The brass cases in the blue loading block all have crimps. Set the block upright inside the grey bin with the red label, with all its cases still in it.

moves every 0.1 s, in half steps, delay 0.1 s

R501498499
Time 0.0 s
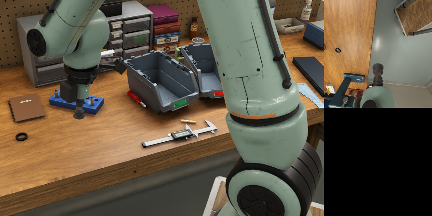C535 R461630423490599495576504435040e511513380

R500498506503502503500
R495500518508504506500
R489504535515506513500
R481506553521512519500
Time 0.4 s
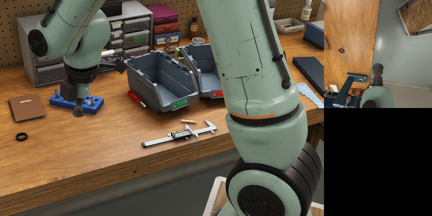C535 R460630426486599499574510433040e511513380

R480506566525516521500
R478508570526516522500
R478512576523518522500
R478512581522522523500
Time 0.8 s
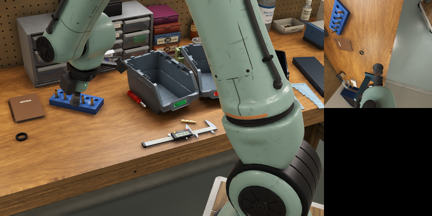C535 R455633441472594519563533429040e507515382

R479514589521524522500
R477518593516524520500
R479522597509526519500
R480526598502530514500
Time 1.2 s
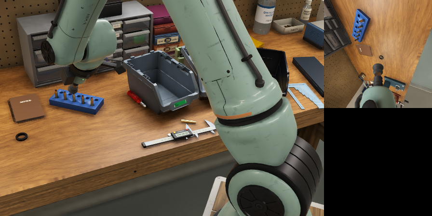C535 R450637462464586537543550425040e498522389

R482530597497530511500
R482532594493532513500
R486534590491532514500
R488538580491532514500
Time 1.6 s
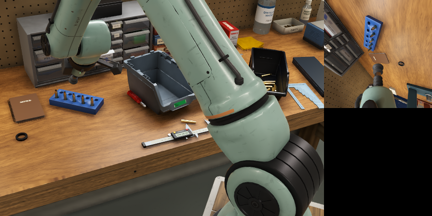C535 R446644484465584542519550415040e491533403

R491540566491532514500
R491540552493530513500
R495532535493524510500
R498520518496516507500
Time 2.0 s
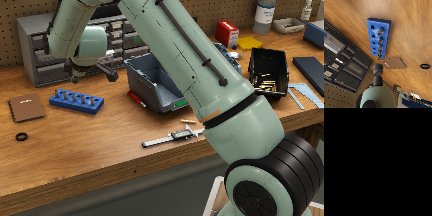C535 R444654498468584544494544411040e485546413

R501508507498508504500
hold
hold
hold
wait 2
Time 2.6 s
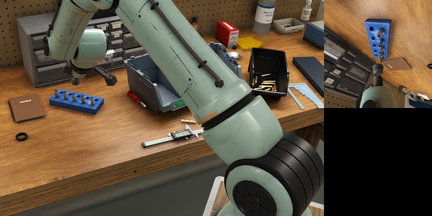C535 R443656500468584544488543410040e483550415

R503494497
hold
R502496496
hold
hold
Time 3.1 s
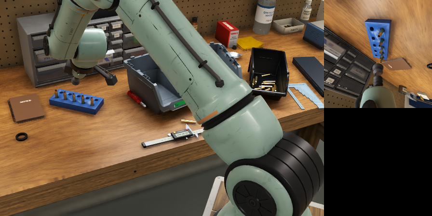C535 R443656499468584544488543410040e483549415

R496502507492500494500
R490506518483500488500e488530514
R487512521476500484500
R489514521475500482500
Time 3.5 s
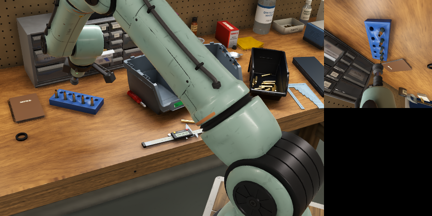C535 R442657501471588539490537408040e482552416

R488518519477500481500
R488520517477498481500
R490522512474498481500
R494524511474500481460
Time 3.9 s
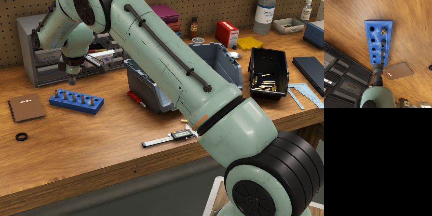C535 R439661506485597521495520402040e479565422

R494524508475500482500
R497526506478500482500
R501532501486500488500
R501538499
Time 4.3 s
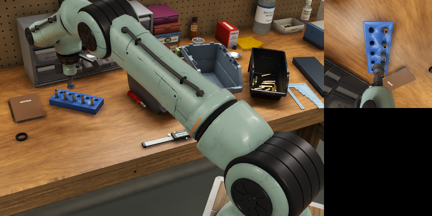C535 R438667509499600502496502400040e478582430

R500532497
R502526496
R500518497
R501512499
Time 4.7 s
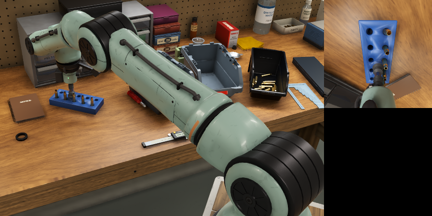C535 R438675509501600500496500400000e478589432

hold
R501502499
hold
hold
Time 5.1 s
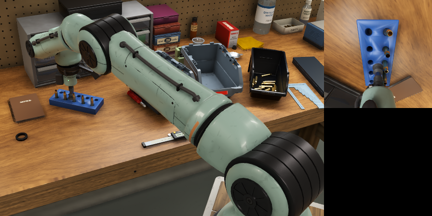C535 R438676509500600500496500400000e477591432

R501494499
R501484499499500501500
R501464499
R501446499
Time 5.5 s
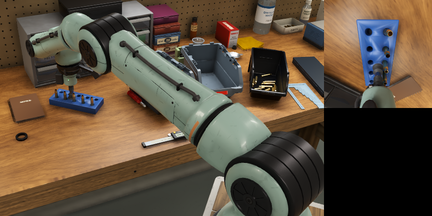C535 R438675509500600500496500400000e478590432

R501428499
R501416499
R501426499
R501446499
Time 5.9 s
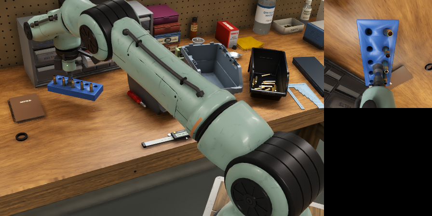C535 R438661509500600500496500400000e479581430

R501470499
hold
hold
hold
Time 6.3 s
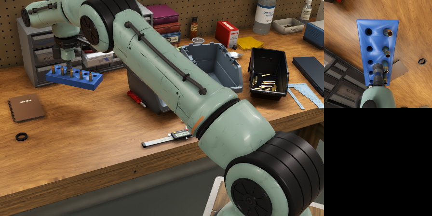C535 R438654508500600499496499400000e479577429

hold
hold
hold
R503496500
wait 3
R503478500500494500500
R508458500500486500500
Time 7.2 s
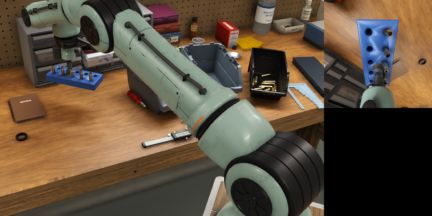C535 R438655509500600499496499400000e480577430

R527442505501478501500
R545438510500470500500
R559450513500466500500
R563468515500464500500
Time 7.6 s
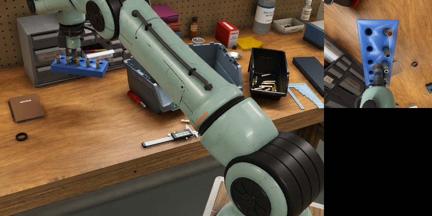C535 R444644510499600500512500401000e484569429

R567478516500464500500
R567486516500464500500
R569490518500464500500
R569494518501466499500
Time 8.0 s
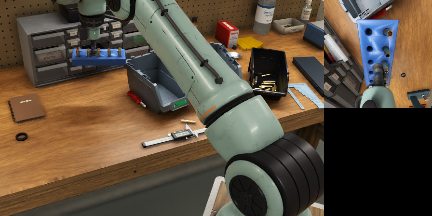C535 R458639514499600500540500408000e492560431

R570496516501466499500
R567498516500464500500
R567496516500464500500
R567496516500466500500
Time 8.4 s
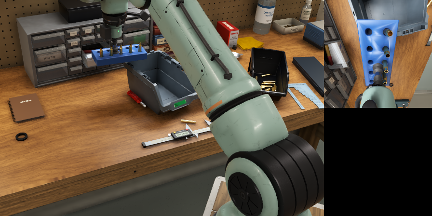C535 R473639518499600500563501422000e500556434

R567496516500466500500
R567496516500464500500
R570496516501464499500e548490516
R567496516501466499500
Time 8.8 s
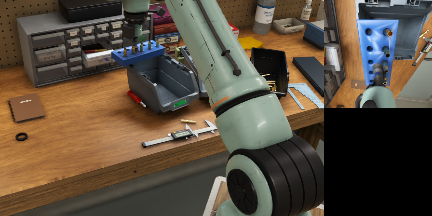C535 R488639522499600500582501442000e509553437

R567496516500466500500
R567498516500464500500
R567496516500464500500
R567496516500464500500
